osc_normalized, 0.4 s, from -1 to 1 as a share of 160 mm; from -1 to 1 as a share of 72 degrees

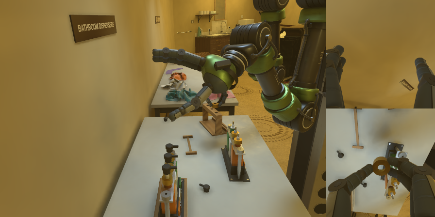R 342 -59 261, 1 -1 -100, -97 -26 -1, 24, tips 0 -21 144, 12 20 147, -12 19 146. L 511 495 521, 96 28 -8, -25 64 -73, 126, tips 0 75 145, 12 -74 147, -12 -74 147. Base. Camera 466 965 653, 11 -92 -37, -99 -10 -7

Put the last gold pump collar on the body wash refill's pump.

[-0.316, 0.239, -0.156, 0.000, 0.000, 0.135, 0.86, 0.000, 0.000, 0.000, 0.000, 0.000, 0.000, 0.000, 0.000, 0.000, 0.000, 0.000, 0.000, 0.000, 0.000, 0.000, -1.00, 0.000, 0.000, 0.000, 0.000, 0.000, 0.000, 0.000, 0.000, 0.000, 0.000, 0.000, 0.000]
